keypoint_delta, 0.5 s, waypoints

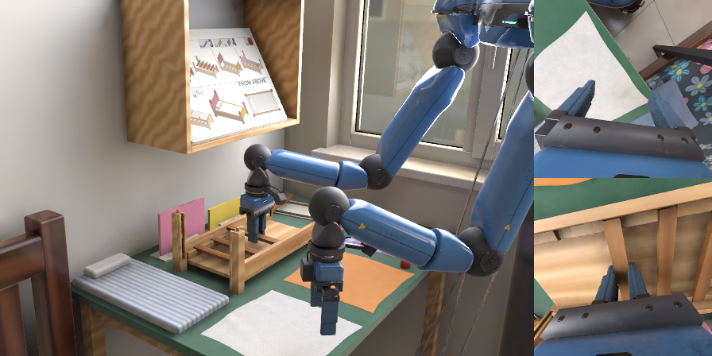R -16 600 1407, 0 100 0, -58 0 -82, 21. L 122 568 953, 0 100 0, 10 0 -99, 94. Base. Camera 1399, 1 29 96, 100 -2 0

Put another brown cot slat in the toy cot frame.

R501510500496500496502500503 L500500500 B500500500
